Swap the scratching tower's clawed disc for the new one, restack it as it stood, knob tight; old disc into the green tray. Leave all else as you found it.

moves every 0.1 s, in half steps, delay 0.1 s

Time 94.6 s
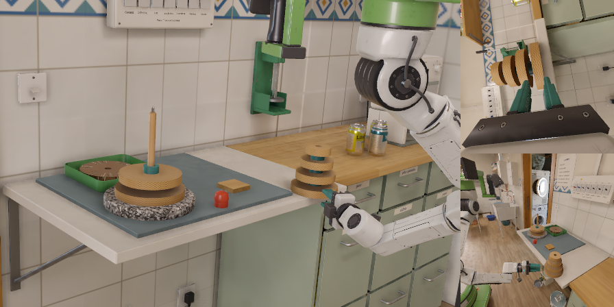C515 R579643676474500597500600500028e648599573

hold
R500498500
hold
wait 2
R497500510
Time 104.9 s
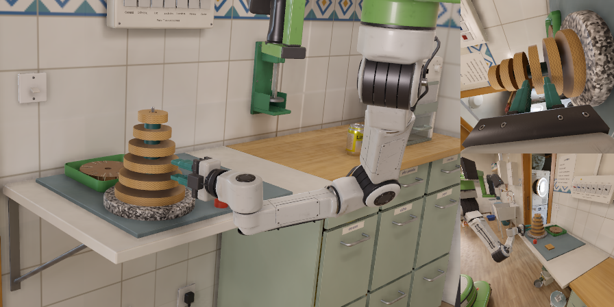C515 R475613624425504566503600498028e599609609

R530504513477500473500
R534506520469500464500
R540506526462502458500
R545508525459500453500e506436558
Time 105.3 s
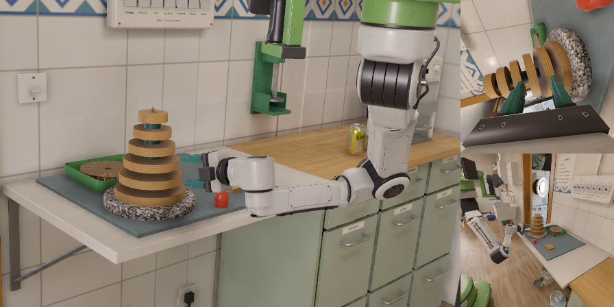C515 R482615627429532563524595478060e603602616

R545512523458500451500
R544518527456500448500
R542524528454500448500
R539530532456500450500
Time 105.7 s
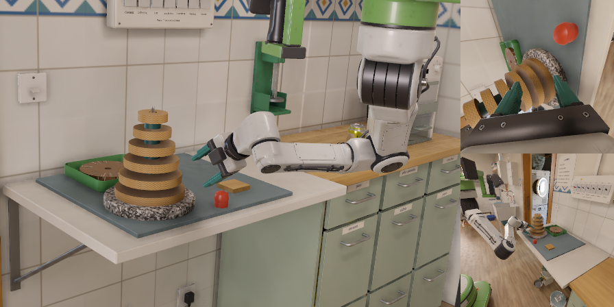C515 R491617633448572547554570453064e602586628

R536536535456500450500
R534536535458500451500
R533532532459500455500
R528526527465502461500
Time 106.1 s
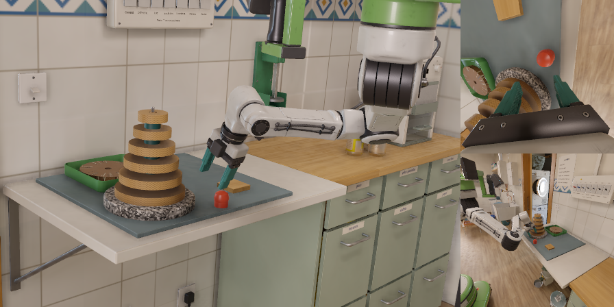C515 R499625640478595520572530437064e596574636

R521520522471502469500
R515514515479500478500
R512508510487500486500
R507504504494500492500
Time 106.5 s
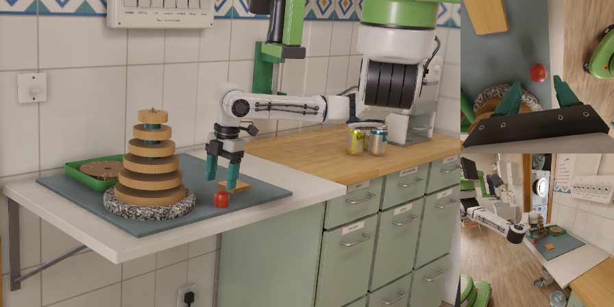C515 R503628644497600503575504434064e590570638

hold
hold
hold
hold
R500512500500500500492
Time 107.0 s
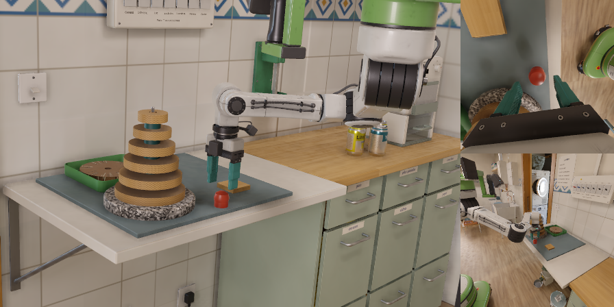C515 R503629645500600500575500433064e589569639

R500526500e501506498
R500544500
R500552500502500501500
R500546500
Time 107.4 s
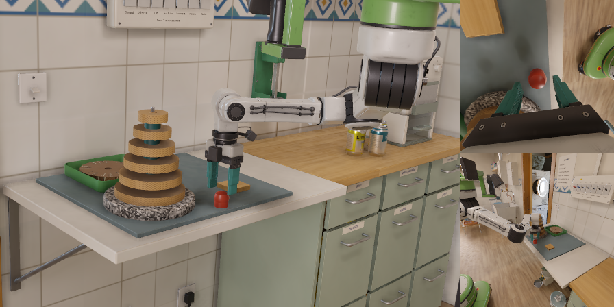C515 R503634645500600500575500433057e589571638

R502534501
R502518501
hold
hold
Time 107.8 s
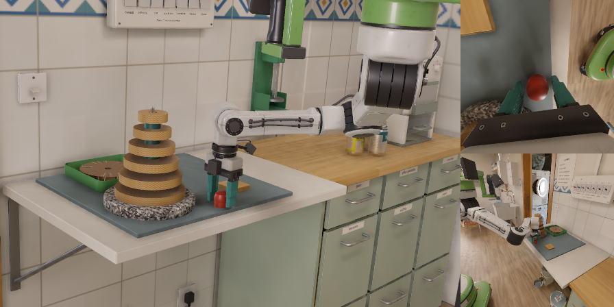C515 R504642645500600500575500433056e589575637

R500498500499500502475
hold
hold
hold
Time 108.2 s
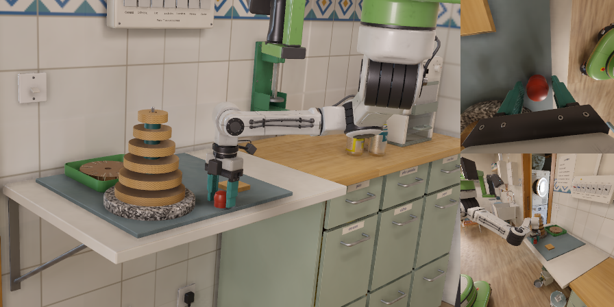C515 R504642645499600500575501433047e589575636

hold
hold
hold
hold
R500486500500492500500
